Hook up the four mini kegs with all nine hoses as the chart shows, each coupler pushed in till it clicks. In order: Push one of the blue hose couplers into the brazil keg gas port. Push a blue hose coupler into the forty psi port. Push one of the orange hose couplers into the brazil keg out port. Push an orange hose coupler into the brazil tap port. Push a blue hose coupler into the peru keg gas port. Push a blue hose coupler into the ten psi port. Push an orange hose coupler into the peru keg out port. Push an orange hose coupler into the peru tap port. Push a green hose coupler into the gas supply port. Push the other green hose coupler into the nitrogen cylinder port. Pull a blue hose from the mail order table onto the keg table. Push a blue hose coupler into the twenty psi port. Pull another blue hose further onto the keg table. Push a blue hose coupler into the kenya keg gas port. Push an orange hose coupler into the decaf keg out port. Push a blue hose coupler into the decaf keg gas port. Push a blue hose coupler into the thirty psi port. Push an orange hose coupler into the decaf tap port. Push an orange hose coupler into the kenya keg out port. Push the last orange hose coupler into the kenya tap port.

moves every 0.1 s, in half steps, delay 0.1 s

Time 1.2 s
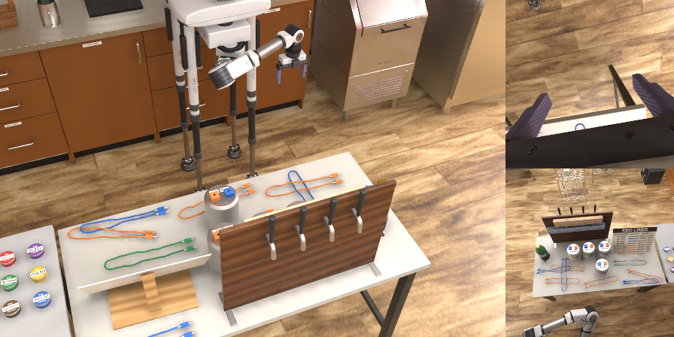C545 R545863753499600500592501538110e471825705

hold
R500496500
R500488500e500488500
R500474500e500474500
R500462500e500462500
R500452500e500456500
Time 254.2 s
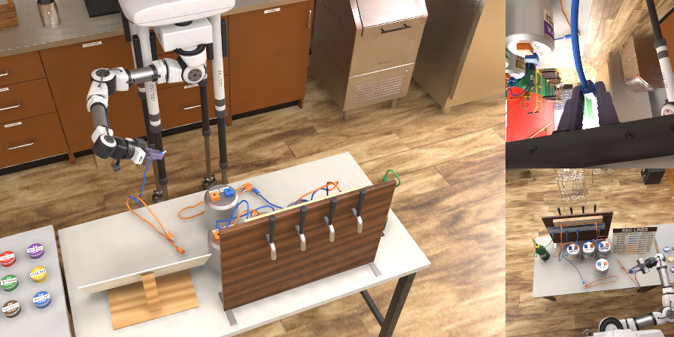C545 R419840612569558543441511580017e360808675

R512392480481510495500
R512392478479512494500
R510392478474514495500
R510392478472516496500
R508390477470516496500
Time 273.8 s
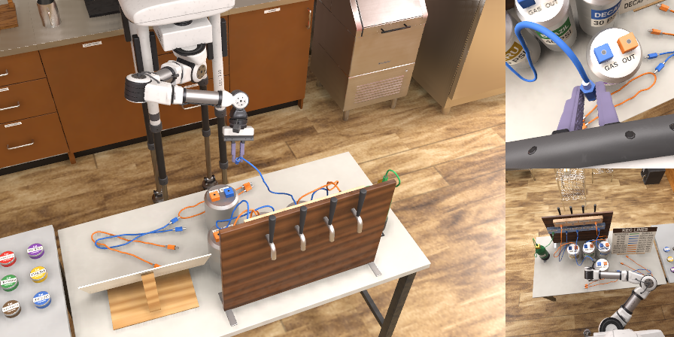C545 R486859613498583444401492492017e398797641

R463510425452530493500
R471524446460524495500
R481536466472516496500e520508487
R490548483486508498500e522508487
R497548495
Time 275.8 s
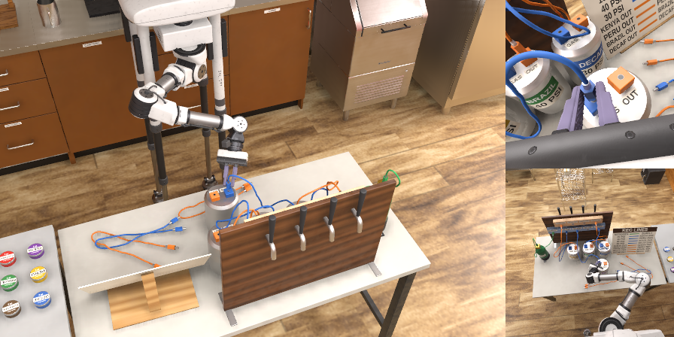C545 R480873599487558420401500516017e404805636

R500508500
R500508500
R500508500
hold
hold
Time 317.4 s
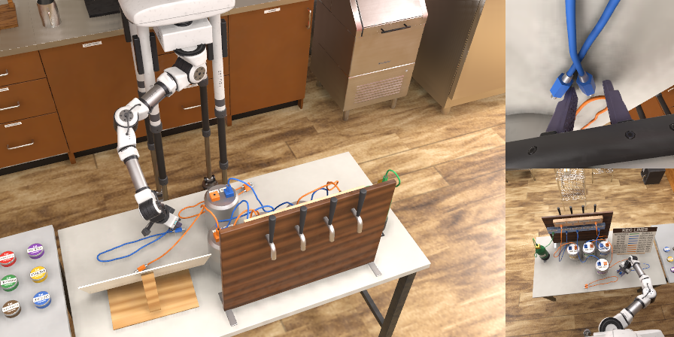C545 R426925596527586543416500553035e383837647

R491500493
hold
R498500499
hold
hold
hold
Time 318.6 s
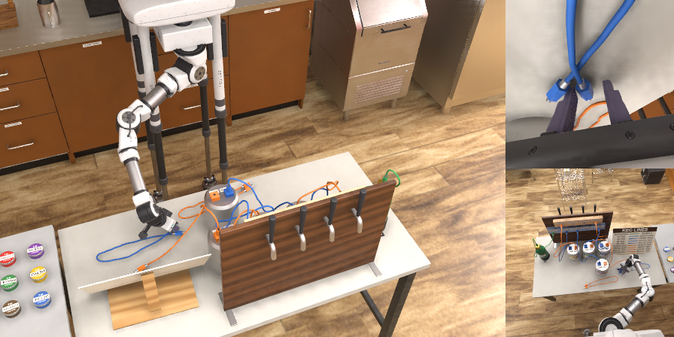C545 R425925592527586542416500554035e385837646

hold
hold
R497500495
R497500489
hold
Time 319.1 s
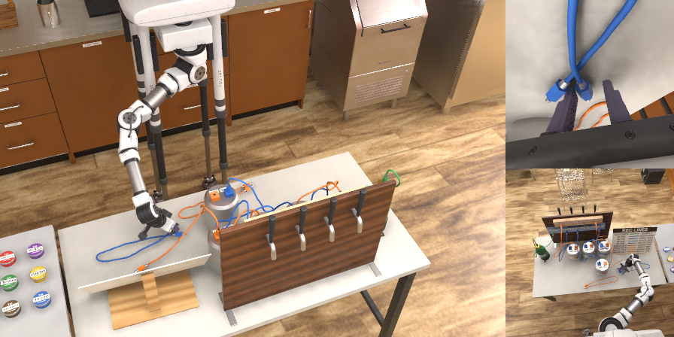C545 R425925590528586542416500555035e386838645

hold
hold
hold
R498502499500500500465
hold
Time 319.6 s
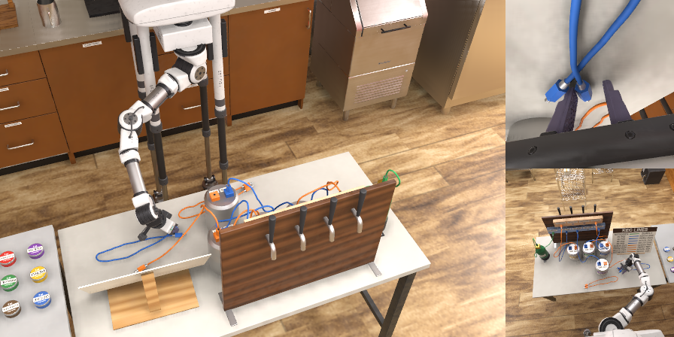C545 R425925590528586542416500555035e386838645

hold
hold
hold
hold
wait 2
R502462501
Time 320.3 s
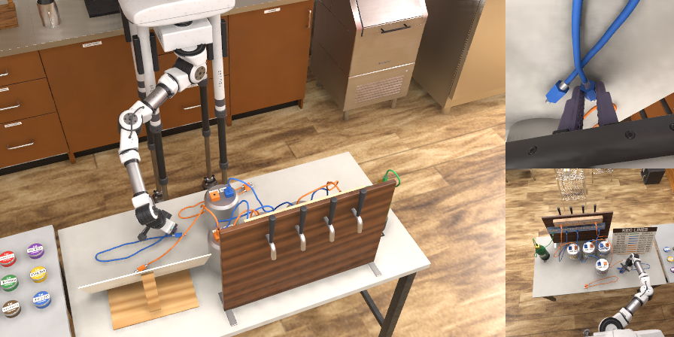C545 R424925590528586542416500555017e386838645

R502422499496498499500
R503390497487490494500
R507380496478484490500
R508374494470478488500
R510372493466476488500
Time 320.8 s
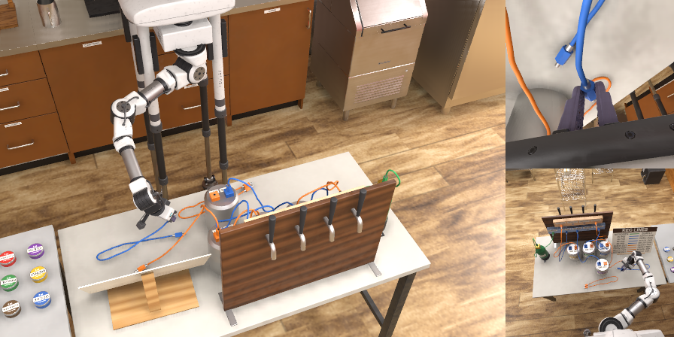C545 R425902589528590534413510547017e377821651

R510370493464474488500
R510370493463474490500
R515372490463474492500
R522374487460474493500
R535378479454474493500
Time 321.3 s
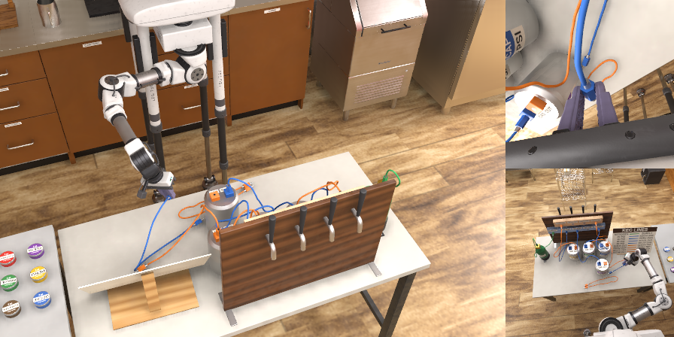C545 R428872588531594512406527522017e370807661

R550386470447476496500
R574408458442480498500
R594436447438486497500
R610474439440494498500e519492478
R614502434445500497500
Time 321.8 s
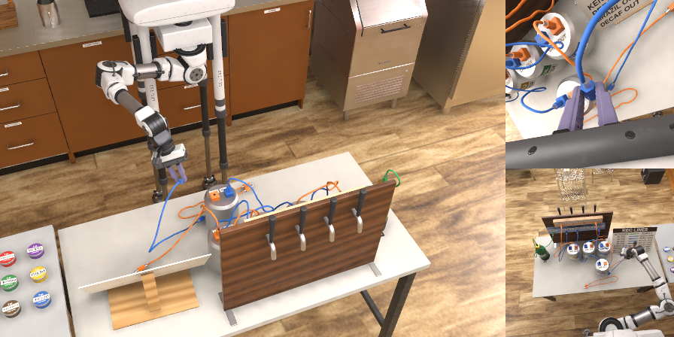C545 R444846579534590474406532489017e369797666

R616520433449504498500
R612526432449508503500
R607524430452512509500e579500426
R598522425454516516500e594518416
R576528428461520522500e599526420
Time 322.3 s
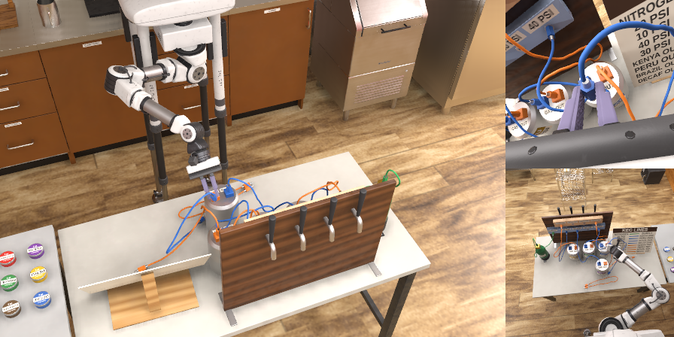C545 R472850561530570435405522480017e383795652

R553534438468520524500e595528433
R528546458481516517500e569534453
R513558475489510509500e542542468
R502568486e518546480
R501566496e510540486
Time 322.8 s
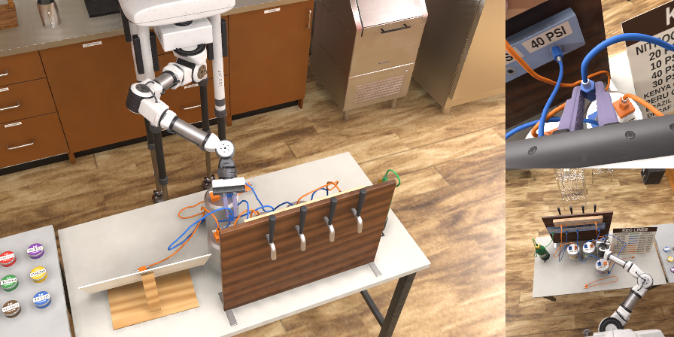C545 R485861547510556418401502490017e403805636

R498548514
R496526528499500502500
R496510522
hold
hold
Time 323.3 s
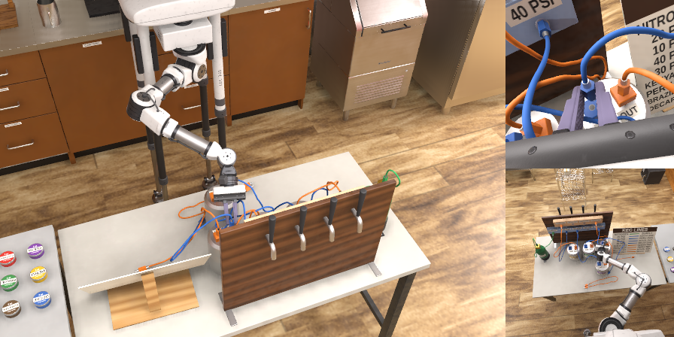C545 R485870551509555417401502490017e402808636

hold
R499500502
hold
hold
hold
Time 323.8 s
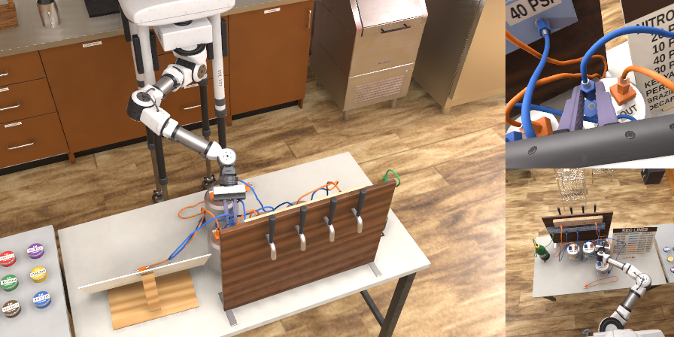C545 R485870551509556417401502490017e402808636

hold
hold
hold
hold
hold
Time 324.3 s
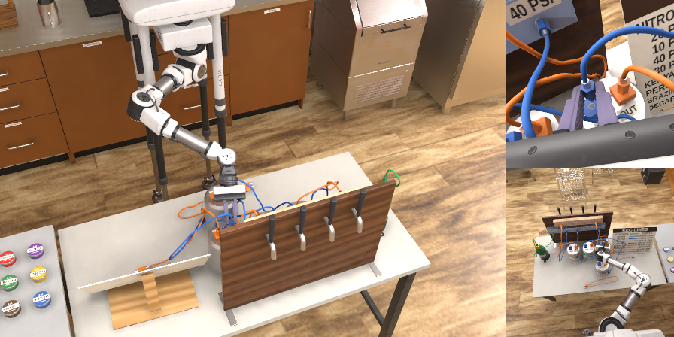C545 R485870551509556417401502490016e402808636

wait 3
R502500501
R505502504
R508504508499500502500
R508506508
R507506506
R503508503
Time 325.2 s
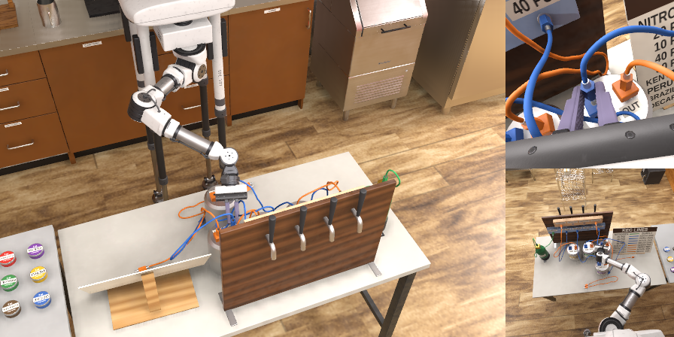C545 R486871552509555417400501490016e403809635

R500512500
R500512500
R500510500
R500508500
R498508499
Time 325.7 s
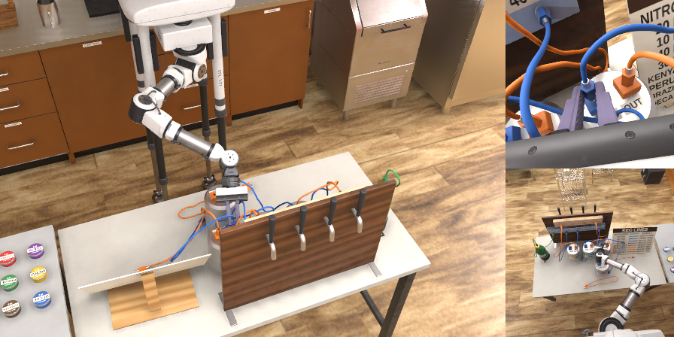C545 R486873553509555417400501490016e403811635

R500510500
R500512500
hold
hold
R500512500502500501500
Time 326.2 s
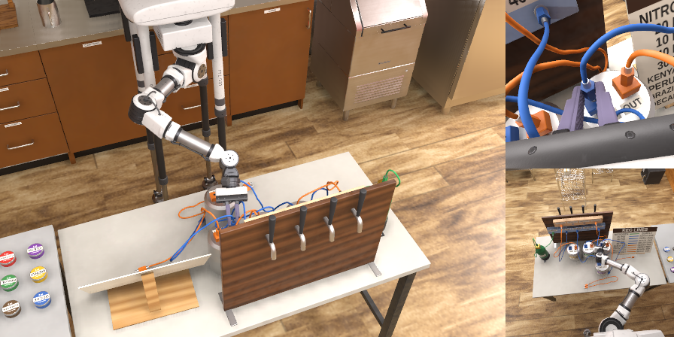C545 R486873553509555417400501490016e403812635

R500508500
R502502499
R502494499
R502490501
R500492500
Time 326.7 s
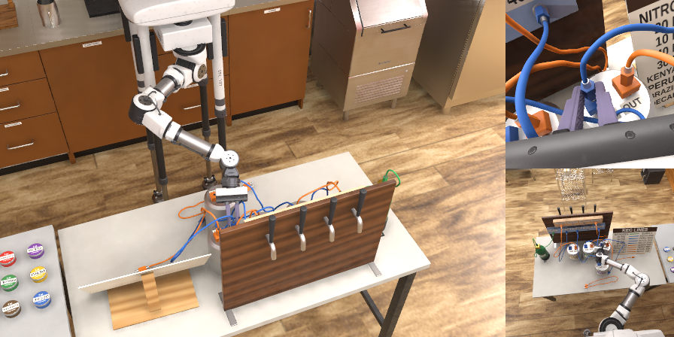C545 R486873553508555417400500491016e403811635

hold
hold
hold
R501500498498500499500
R501500496496500499500
R501502496
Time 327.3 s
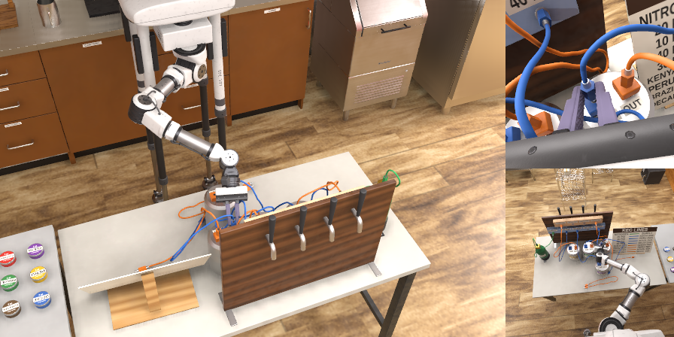C545 R486873552509554416400501490016e403811635

R501504498
R500506500e504496499
R500508500
R500510500
R500514500
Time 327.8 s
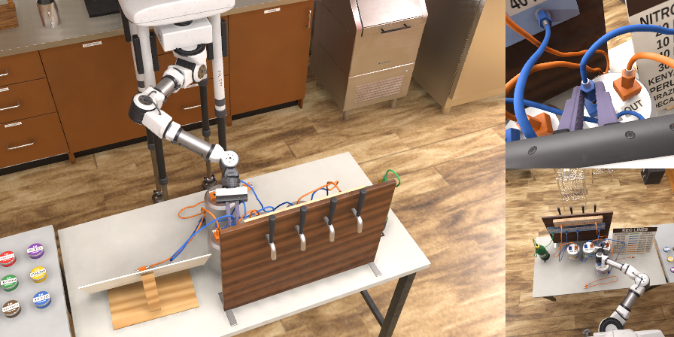C545 R486873552509553416400501490016e403811635

hold
hold
R500510500
R500506500
R500500500
R500496500
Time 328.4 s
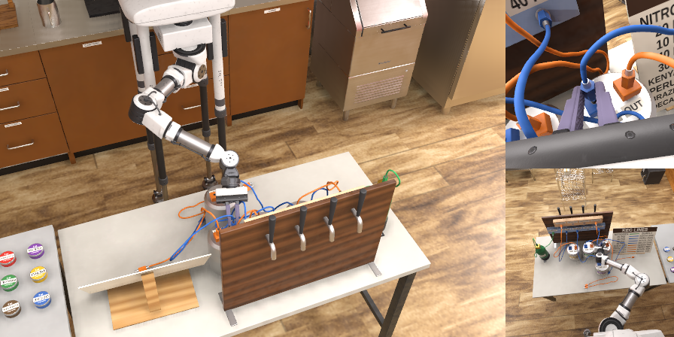C545 R486873552509553416400501490016e403811635

hold
hold
hold
R499500502
R499500504
R499500504
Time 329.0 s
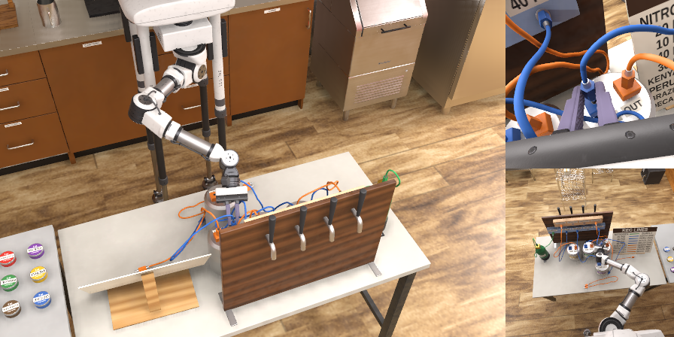C545 R486872552509554416400501490016e403811635

R499500504502500501500
R499504502
R499506502
R502508501
R500508500
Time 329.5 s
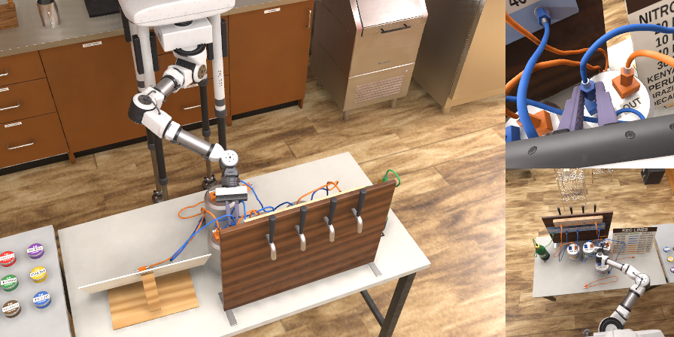C545 R486873553509555417400501490016e403811635

R500510500
R500512500
hold
hold
R500512500504500499500
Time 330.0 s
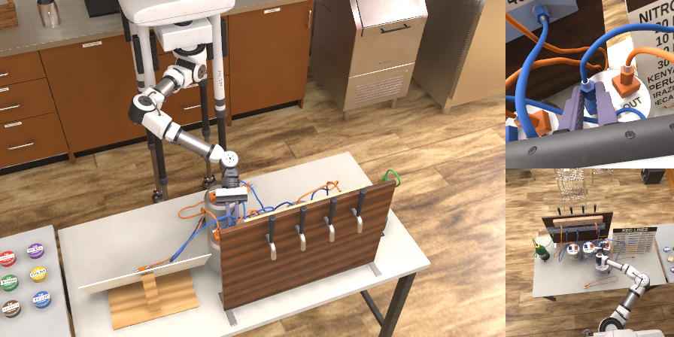C545 R486874553509554416400501491016e403812635

R501516498
R501522498
R501524498504500501500
R501528498
R501532496506500502500
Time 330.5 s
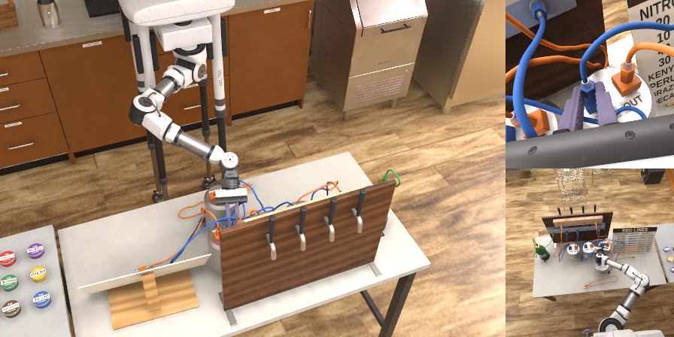C545 R486876553509555417400501491016e403814635

R501532496
hold
R501524496506498500500
hold
R501516498504500499500e500496500
R500510500502500501500
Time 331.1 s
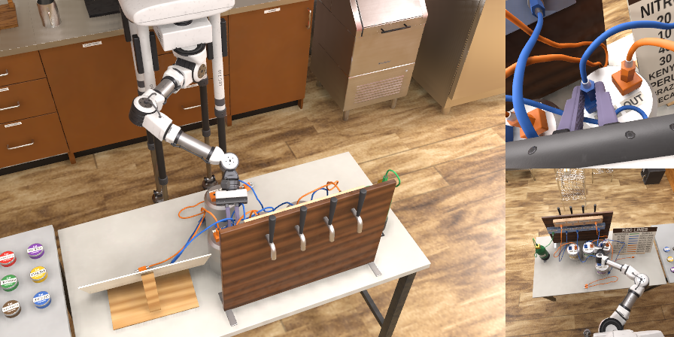C545 R486877553509555417400501490016e403814634

R501504502500500500500
R501500502498500499500
R501498502
hold
hold
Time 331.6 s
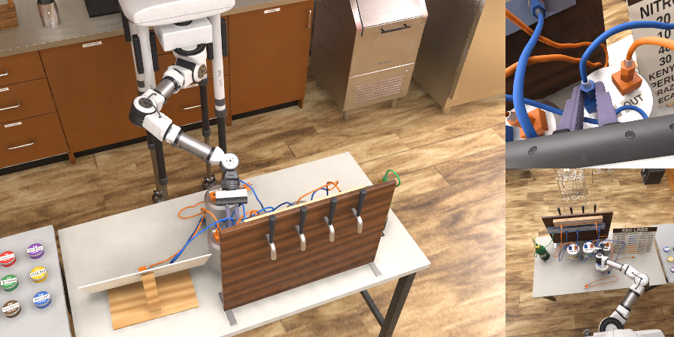C545 R486877553508554416400501491016e403814635

R501498502500498500520
hold
hold
hold
hold
R500500500
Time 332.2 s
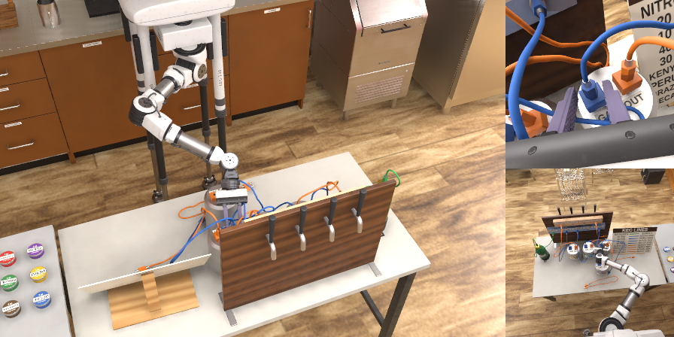C545 R486876553509554416400501490036e403813635

hold
hold
R498468522
R493436546503500497500e471450521
R487416569515492490500e445432541
R477416581529484479500e422424563
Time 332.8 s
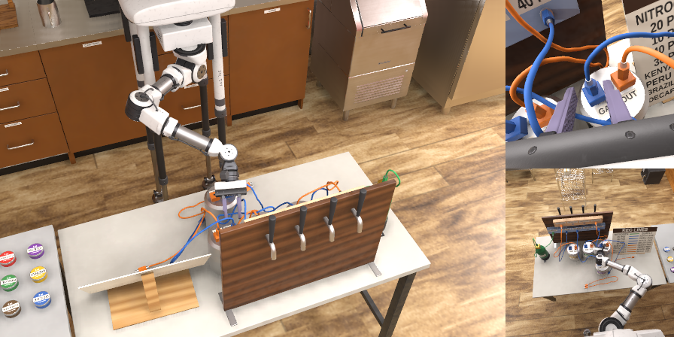C545 R485866561513557419401505488036e397805639

R467422588541476472500e402430585
R460428593545470471500e393470593
R442436590539460488500e398488596
R425448585528448506500e414494594
R414462571515442521500e431498583
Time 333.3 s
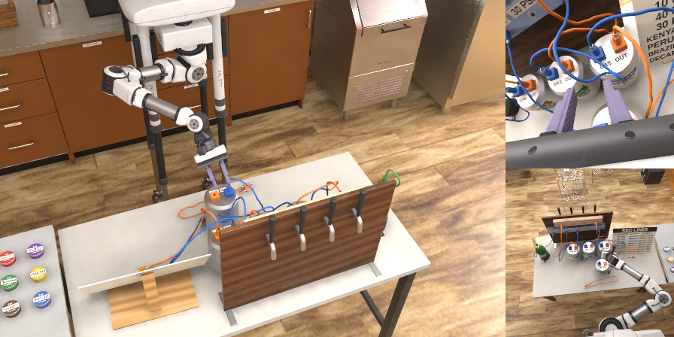C545 R472849584540576449410524465036e373796662

R411474560504440530500e448510567
R412488548499440535500
R414498540496440536500
R419512531496438530500
R421530524495436524500
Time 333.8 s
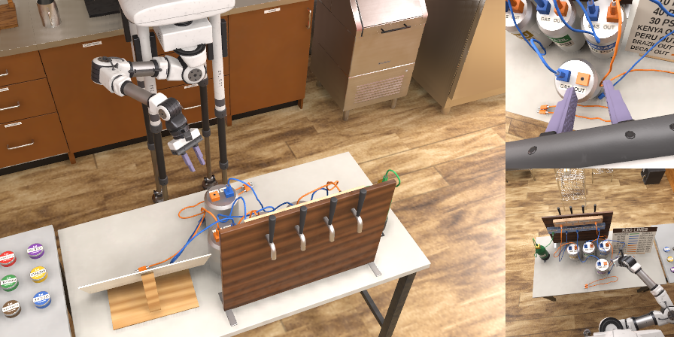C545 R450846597538587470437501422036e362800676

R426560513494434513500
R435586501495436503500
R454608485496444491500
R471620477497452482500
R487626473496458478500
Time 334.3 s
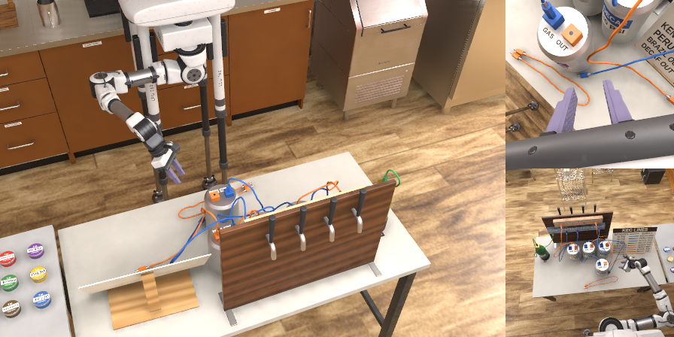C545 R436868596551585489485496401036e357825678

R495626474496462478500
R503626480497460481500
R511626489499456483500
R527620501503450490500
R537612515507448498500
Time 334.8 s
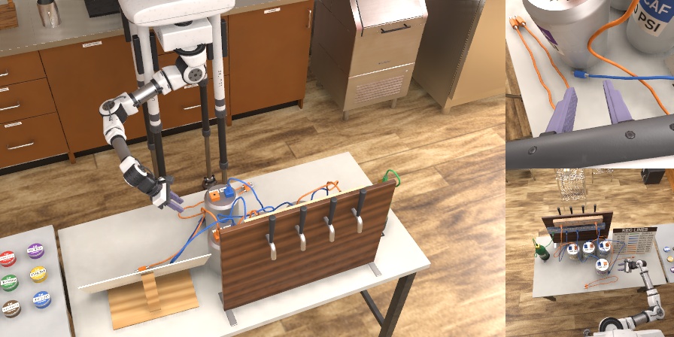C545 R437897592565575508518495402036e364847672

R540588519508452502500
R533566517508462502500
R518534511504478501500
hold
hold
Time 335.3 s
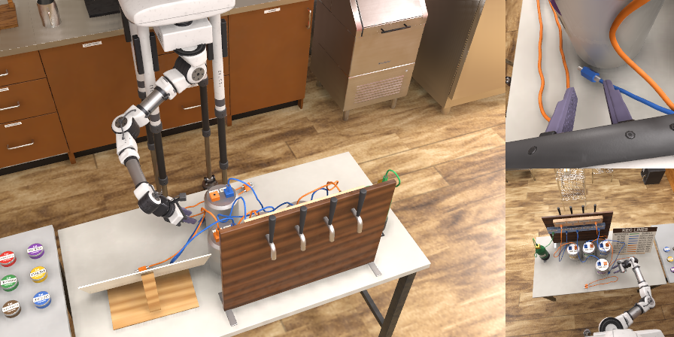C545 R444915596558574533549500413036e377855659

hold
R502498499488482497492
R504498499475464493500
R504496499467450493500
R502496501465446492500
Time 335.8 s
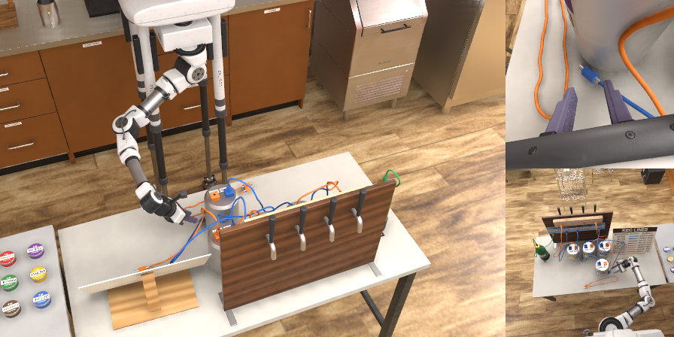C545 R445914595554577533566486426036e378854658

R504496501465444490500
R504496501468444489500
R504496501474450491500
R502498501479462494500
R502498501488478497500
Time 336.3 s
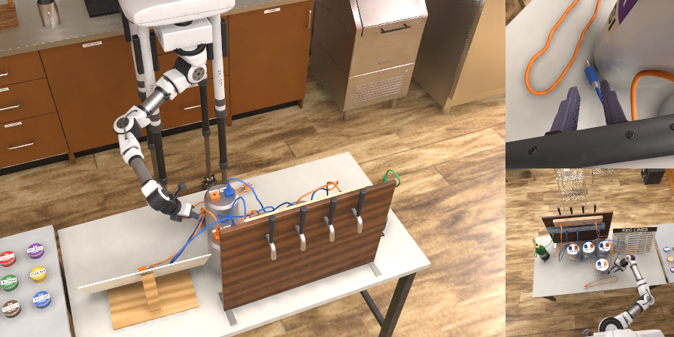C545 R446913596545582535588465469028e380853655

hold
hold
hold
R510522507
R521542514498500501500
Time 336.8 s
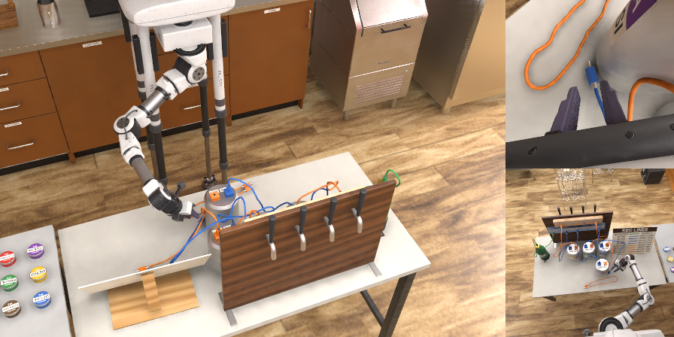C545 R446914596544583535589464472028e380854655

R524544517
R519534514
R515530513
R513526512
R509516507
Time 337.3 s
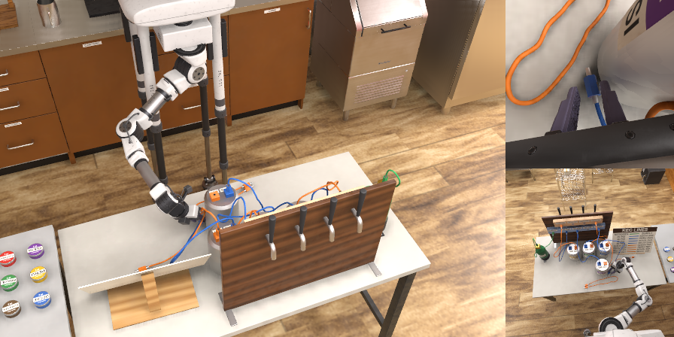C545 R452924600544583534589464473028e382858657

R503506503
hold
hold
R502504501500500500472
hold
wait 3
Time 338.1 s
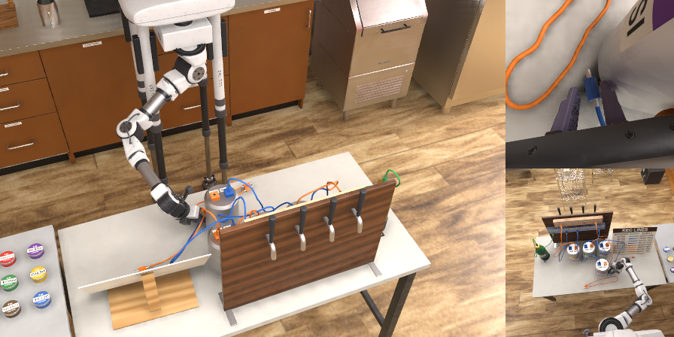C545 R452924600544583534589464473016e382859657

hold
hold
hold
R476470489
R452436478500502500500
R440400475495512503500
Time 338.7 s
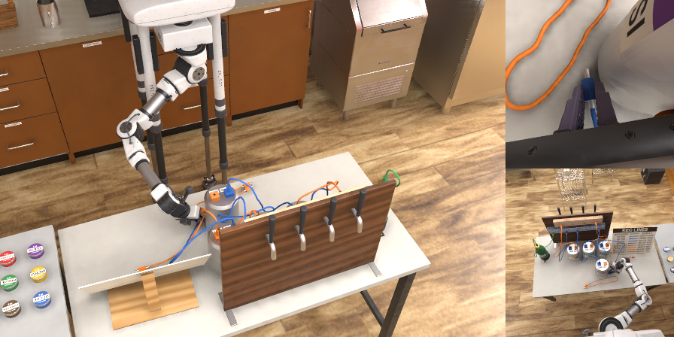C545 R449921599543583534589464473015e380855657

R446382479492522506500
R454370485490532507500
R463368490490538506500
R465368490488540505500
R467366491487542503500
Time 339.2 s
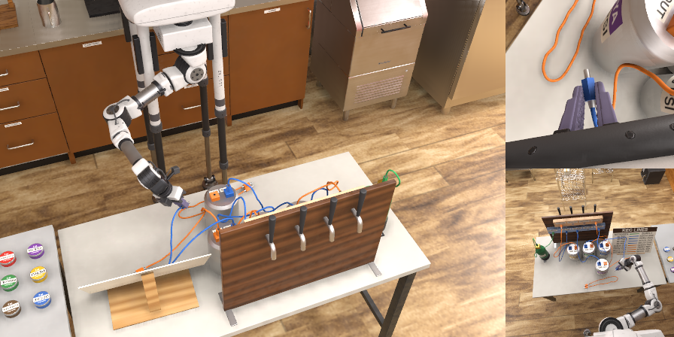C545 R437889594545588516582466454015e366839666

R469364491487542501500
R472364490488542497500
R483362487490546493500
R497362482491552489500
R522366475492556485500
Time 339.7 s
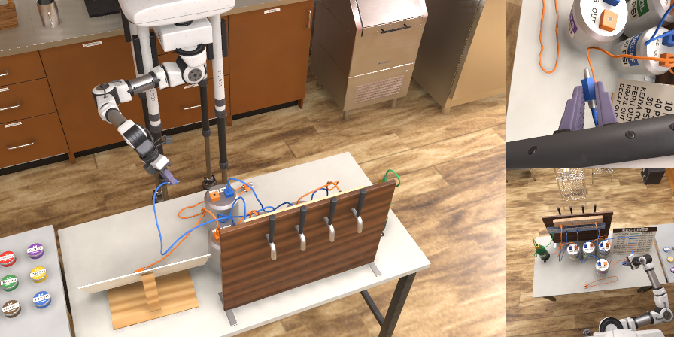C545 R430854592547587488557459429015e359823675

R546374467496558478500
R577390461499558473500
R599410457503556468500
R618434456505550466500
R625454454507546467500
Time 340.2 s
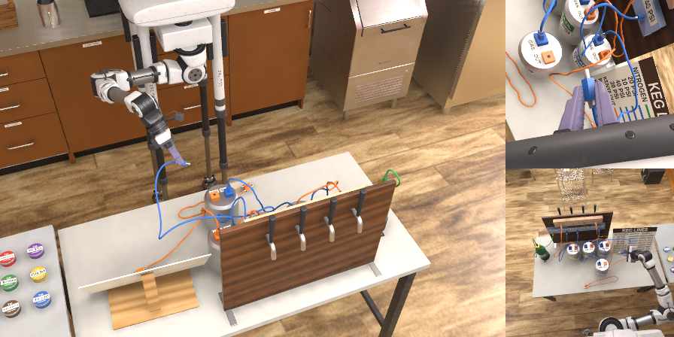C545 R445827584551578464512452413015e362811672

R631470453511540468500
R633480454513538466500
R635492455513538466500
R635500455515538469500
R631510453519540470500
